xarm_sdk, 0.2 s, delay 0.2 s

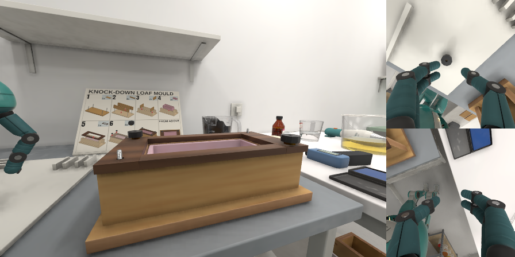R 348 -319 186, 2 -2 -100, 10 -99 2, 40, tips 0 -29 145, 12 28 146, -12 28 147. L 341 355 79, 0 0 -100, 85 -53 0, 40, tips 0 29 145, 12 -28 147, -12 -28 147. Base. Head 7 9. Camera 196 11 174, 98 11 -15, 12 -99 0
right.set_servo_cartesian([347.7, -319.3, 186.4, 178.8, -0.9, 5.7])
right.set_gripper_position(270)
right.move_thumb(0.0, -29.4, 145.5)
right.move_index(11.5, 27.5, 146.4)
right.move_middle(-11.5, 28.1, 147.0)
left.set_servo_cartesian([341.4, 355.3, 79.4, -179.9, -0.1, 58.0])
left.set_gripper_position(268)
left.move_thumb(0.0, 28.8, 145.3)
left.move_index(11.5, -28.0, 146.9)
left.move_middle(-11.5, -28.1, 146.6)
base.move(0.0, 0.0, 0.0)
head.move(6.7, 8.6)

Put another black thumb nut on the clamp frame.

right.set_servo_cartesian([312.1, -344.4, 188.1, 179.0, -0.1, 41.0])
right.set_gripper_position(271)
right.move_thumb(0.0, -29.5, 145.5)
right.move_index(11.5, 27.4, 146.3)
right.move_middle(-11.5, 27.8, 146.9)
left.set_servo_cartesian([336.8, 361.4, 69.0, -180.0, -0.1, 66.4])
left.move_thumb(0.0, 28.8, 145.2)
left.move_index(11.5, -27.8, 146.9)
left.move_middle(-11.5, -27.9, 146.6)
base.move(-0.1, 0.0, 0.0)
head.move(6.5, 8.6)
